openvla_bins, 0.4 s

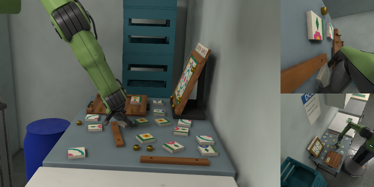R -61 114 1154, 53 57 63, -63 -23 74, 41, tips 15 9 124, 15 86 125, 7 43 74, -10 40 66. Base. Camera 1283, 3 -96 -27

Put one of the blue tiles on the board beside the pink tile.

128 128 128 128 128 128 77 128 135 128 128 121 128 128 128 128 128 128 128 128 128 128
